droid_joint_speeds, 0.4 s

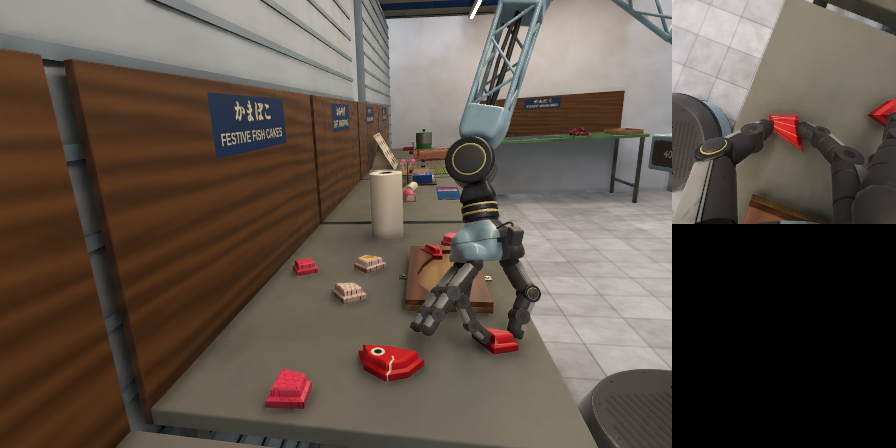R joints -2 50 12 108 37 26 -30, 661 240 780, -4 41 -91, 99 10 0, 31, tips 0 -27 176, 30 126 155, 0 27 179, -30 126 155. Torso joints 506. Base. Camera 908 826 1127, 1 -97 -26, -100 0 -7

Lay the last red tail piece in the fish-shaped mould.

[-0.01, -0.04, -0.01, 0.01, -0.01, 0.03, 0.02, 0.90, 0.000, 0.000, 0.000, 0.000, 0.000, 0.000, 0.000, -0.005, -0.001, 0.000, 0.000, 0.000, 0.000, 0.000, 0.000, 0.000]
